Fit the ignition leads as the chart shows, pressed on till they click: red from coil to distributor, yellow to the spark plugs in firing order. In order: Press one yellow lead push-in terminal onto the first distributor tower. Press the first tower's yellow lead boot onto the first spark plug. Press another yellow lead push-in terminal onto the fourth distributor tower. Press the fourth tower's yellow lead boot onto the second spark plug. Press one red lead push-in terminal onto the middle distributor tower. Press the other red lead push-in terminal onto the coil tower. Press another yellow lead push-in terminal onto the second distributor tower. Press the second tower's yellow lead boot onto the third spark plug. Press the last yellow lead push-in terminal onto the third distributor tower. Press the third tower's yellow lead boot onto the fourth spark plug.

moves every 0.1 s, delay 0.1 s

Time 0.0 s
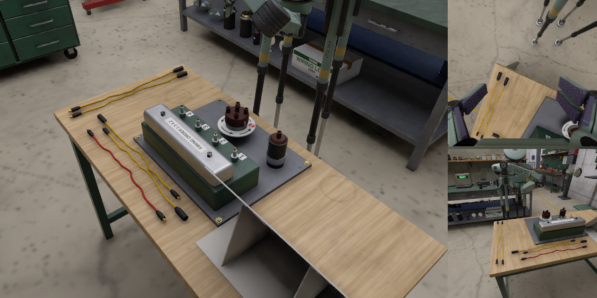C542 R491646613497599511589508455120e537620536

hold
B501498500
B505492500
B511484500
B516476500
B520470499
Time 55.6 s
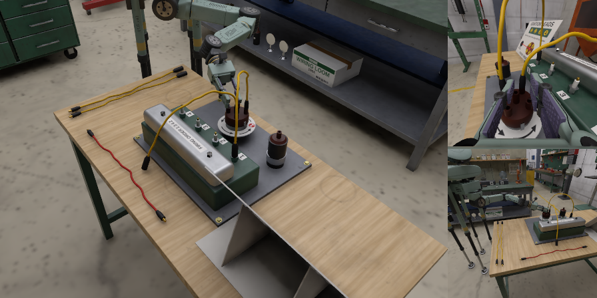C542 R507674510531528409405500467036e528666646

R478460513505498502500
R471461504507495504500
R466467495508492506500
R459478486508488508500
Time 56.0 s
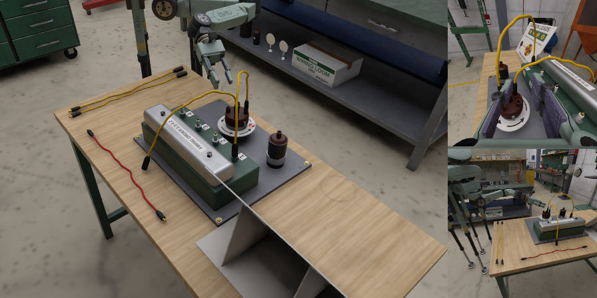C542 R496659513535538414408498461036e527651638

R454487481507484510500
R450495478506482511500
R449499476506481511500
R448499475505481511500
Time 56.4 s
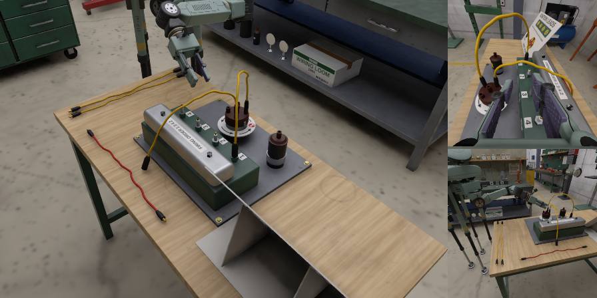C542 R476656504547551428421489440036e513642608

R447500475504480511500
R447501476503481512500e440484446
R447501476502481512500e438480456
R448499476500482512500e436483462
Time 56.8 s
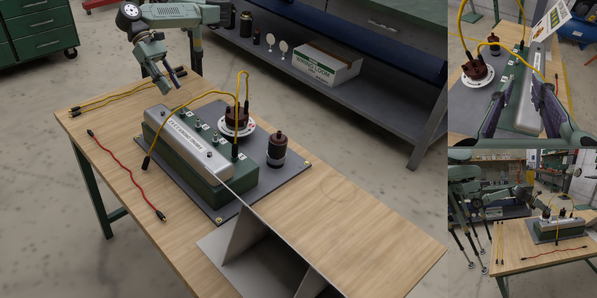C542 R455656494555563446443481420036e489635585

R449502477500483512500e437488469
R453508478499483512500e439495474
R457515480498483512500e443505478
R461528482497483512500
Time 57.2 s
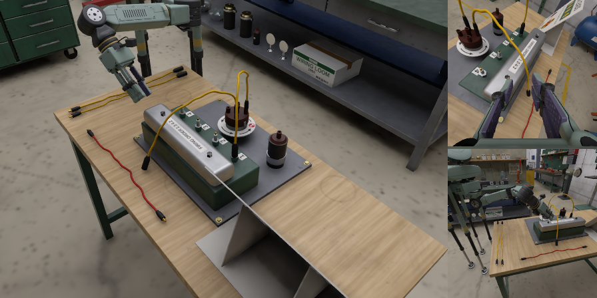C542 R435659485556573460469473409036e463633573

R467538484496484512500
R475545486495486510500
R483545487495488508500
R493542488496491506500
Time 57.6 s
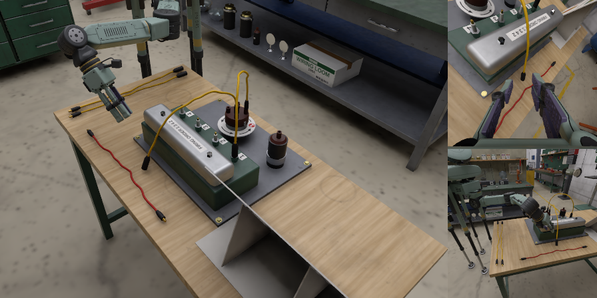C542 R424675479553578467493465406036e448643568

R501537488497494505500
R507529490
R508520493499499501500
R506509496
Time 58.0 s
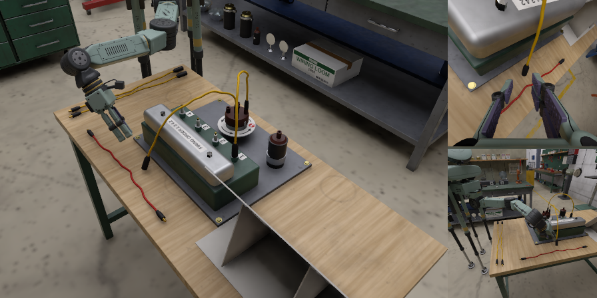C542 R425688475551580468501463407036e447650567

hold
hold
hold
R507507495502505500496
R514514490504509499500e508502500
